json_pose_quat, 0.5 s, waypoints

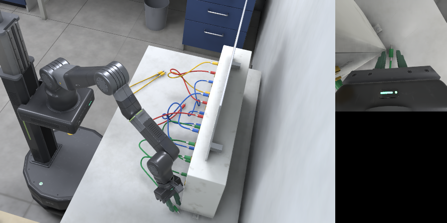R 737 -378 830, 40 -21 -89, -46 -89 0, 29. Base. Camera 805 -1040 2190, -13 64 -76, 96 27 6
{"arm": {"position": [0.737, -0.378, 0.830], "rotation": [0.054, 0.945, -0.232, 0.223], "gripper": 0.029}, "base": [0.000, 0.000, 0.000]}

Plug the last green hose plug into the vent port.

{"arm": {"position": [0.738, -0.379, 0.820], "rotation": [0.054, 0.946, -0.232, 0.221], "gripper": 0.000}}
